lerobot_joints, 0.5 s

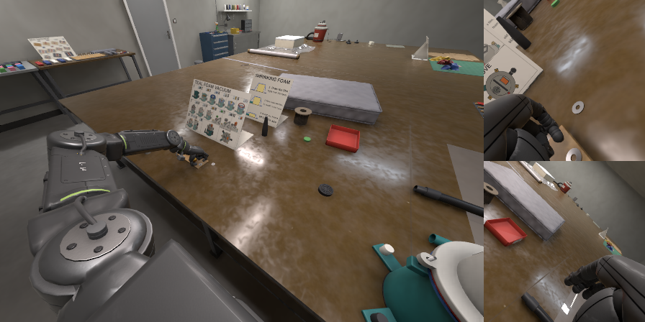R joints 139 74 -120 105 89 -54 21, 546 -345 353, 25 5 -97, 94 20 26, 81, tips 13 -10 103, 18 89 104, 3 90 105, -11 90 102, -24 88 86. L joints 72 85 -101 74 129 -32 -51, 459 557 16, 0 0 -100, -96 26 0, 17, tips 14 -19 91, 14 -60 92, 6 -36 62, -8 -33 56, -18 -33 50. Torso joints 753. Base. Head 36 43. Camera 119 50 569, 59 43 -68, 59 -81 0
{"right_j1.pos": 138.7, "right_j2.pos": 74.5, "right_j3.pos": -120.1, "right_j4.pos": 105.1, "right_j5.pos": 89.5, "right_j6.pos": -53.9, "right_j7.pos": 20.8, "right_grip.pos": 100, "right_thumb_x.pos": 12.6, "right_thumb_y.pos": -10.3, "right_thumb_z.pos": 103.3, "right_index_x.pos": 17.7, "right_index_y.pos": 89.0, "right_index_z.pos": 104.3, "right_middle_x.pos": 3.3, "right_middle_y.pos": 89.5, "right_middle_z.pos": 105.3, "right_ring_x.pos": -10.5, "right_ring_y.pos": 89.9, "right_ring_z.pos": 102.2, "right_little_x.pos": -23.7, "right_little_y.pos": 87.9, "right_little_z.pos": 85.7, "left_j1.pos": 71.7, "left_j2.pos": 84.8, "left_j3.pos": -101.2, "left_j4.pos": 74.2, "left_j5.pos": 129.2, "left_j6.pos": -31.7, "left_j7.pos": -50.7, "left_grip.pos": 21, "left_thumb_x.pos": 13.7, "left_thumb_y.pos": -18.9, "left_thumb_z.pos": 90.5, "left_index_x.pos": 14.1, "left_index_y.pos": -60.1, "left_index_z.pos": 91.7, "left_middle_x.pos": 5.7, "left_middle_y.pos": -36.1, "left_middle_z.pos": 62.3, "left_ring_x.pos": -8.3, "left_ring_y.pos": -33.3, "left_ring_z.pos": 55.6, "left_little_x.pos": -17.8, "left_little_y.pos": -33.1, "left_little_z.pos": 49.6, "t1.pos": 753.2, "forward.pos": 0.0, "left.pos": 0.0, "turn_left.pos": 0.0, "pan.pos": 36.4, "tilt.pos": 43.0}

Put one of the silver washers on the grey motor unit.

{"right_j1.pos": 138.7, "right_j2.pos": 74.4, "right_j3.pos": -120.1, "right_j4.pos": 105.0, "right_j5.pos": 89.4, "right_j6.pos": -53.9, "right_j7.pos": 20.9, "right_grip.pos": 100, "right_thumb_x.pos": 12.5, "right_thumb_y.pos": -10.3, "right_thumb_z.pos": 103.3, "right_index_x.pos": 17.8, "right_index_y.pos": 89.0, "right_index_z.pos": 104.3, "right_middle_x.pos": 3.3, "right_middle_y.pos": 89.5, "right_middle_z.pos": 105.3, "right_ring_x.pos": -10.6, "right_ring_y.pos": 89.9, "right_ring_z.pos": 102.2, "right_little_x.pos": -23.7, "right_little_y.pos": 87.8, "right_little_z.pos": 85.8, "left_j1.pos": 69.8, "left_j2.pos": 83.8, "left_j3.pos": -101.3, "left_j4.pos": 73.2, "left_j5.pos": 132.0, "left_j6.pos": -29.8, "left_j7.pos": -53.5, "left_grip.pos": 21, "left_thumb_x.pos": 13.7, "left_thumb_y.pos": -18.9, "left_thumb_z.pos": 90.5, "left_index_x.pos": 14.1, "left_index_y.pos": -59.6, "left_index_z.pos": 91.6, "left_middle_x.pos": 5.6, "left_middle_y.pos": -36.1, "left_middle_z.pos": 62.4, "left_ring_x.pos": -8.4, "left_ring_y.pos": -33.3, "left_ring_z.pos": 55.6, "left_little_x.pos": -17.6, "left_little_y.pos": -33.1, "left_little_z.pos": 49.8, "t1.pos": 753.1, "forward.pos": -0.1, "left.pos": 0.1, "turn_left.pos": 0.0, "pan.pos": 36.3, "tilt.pos": 43.0}
